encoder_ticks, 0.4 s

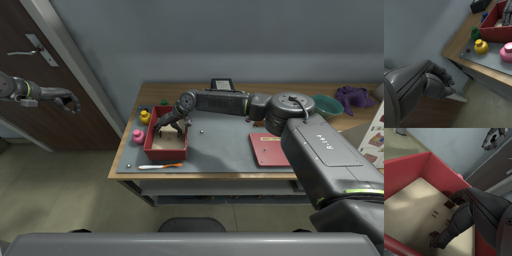R joints 80 12 -99 76 109 -45 -35, 490 105 808, -8 2 -100, 1 100 2, 81, tips 13 -14 101, 18 93 102, 4 93 103, -10 94 100, -24 91 83. L joints 79 87 -75 99 95 -57 -9, 496 438 944, 0 0 -100, -94 34 0, 3, tips 12 -32 105, 20 -47 105, 6 -47 105, -8 -33 56, -18 -33 50. Torso joints 647. Base. Head 0 52. Camera 129 2 1310, 61 0 -79, 0 -100 0
2964,2181,917,2913,3292,1536,1647,81,13,-14,101,18,93,102,4,93,103,-10,94,100,-24,91,83,2942,3036,1192,3177,3133,1404,1944,3,12,-32,105,20,-47,105,6,-47,105,-8,-33,56,-18,-33,50,647,0,0,2048,2048,2639

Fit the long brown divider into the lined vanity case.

3043,2202,950,2965,3315,1483,1704,81,13,-14,101,18,93,102,4,94,103,-10,94,100,-24,91,84,2941,3036,1191,3177,3133,1406,1944,3,12,-32,104,20,-46,105,6,-47,105,-8,-33,56,-17,-33,50,648,0,0,2048,2048,2639
